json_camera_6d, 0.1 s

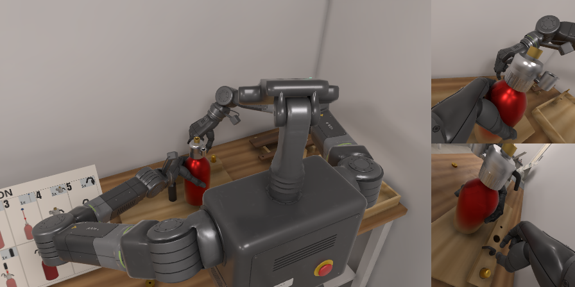R -49 28 1416, -1 79 61, -92 23 -31, 3, tips 16 33 123, 16 59 124, 6 44 73, -10 40 66, -21 39 59. L -55 99 1312, 80 31 51, 25 60 -76, 83, tips 12 6 124, 22 -92 125, 5 -92 127, -12 -93 122, -27 -87 109. Base. Camera 1002, 1 -79 -61
{"right": {"position": [-0.049, 0.028, 1.416], "rotation": [0.382, 0.568, -0.729, -0.924, 0.227, -0.307], "gripper": 0.003, "thumb": [0.016, 0.033, 0.123], "index": [0.016, 0.059, 0.124], "middle": [0.006, 0.044, 0.073], "ring": [-0.010, 0.040, 0.066], "little": [-0.021, 0.039, 0.059]}, "left": {"position": [-0.055, 0.099, 1.312], "rotation": [0.540, -0.738, -0.404, 0.254, 0.601, -0.758], "gripper": 0.083, "thumb": [0.012, 0.006, 0.124], "index": [0.022, -0.092, 0.125], "middle": [0.005, -0.092, 0.127], "ring": [-0.012, -0.093, 0.122], "little": [-0.027, -0.087, 0.109]}, "base": [0.000, 0.000, 0.000]}

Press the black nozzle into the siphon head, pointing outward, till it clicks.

{"right": {"position": [-0.049, 0.031, 1.418], "rotation": [0.390, 0.566, -0.727, -0.921, 0.233, -0.313], "gripper": 0.010, "thumb": [0.015, 0.027, 0.125], "index": [0.015, 0.066, 0.126], "middle": [0.006, 0.044, 0.074], "ring": [-0.010, 0.041, 0.066], "little": [-0.022, 0.039, 0.059]}, "left": {"position": [-0.055, 0.099, 1.312], "rotation": [0.544, -0.740, -0.396, 0.254, 0.595, -0.762], "gripper": 0.068, "thumb": [0.014, -0.037, 0.125], "index": [0.020, -0.062, 0.123], "middle": [0.005, -0.062, 0.119], "ring": [-0.012, -0.087, 0.122], "little": [-0.027, -0.086, 0.110]}, "base": [0.000, 0.000, 0.000]}
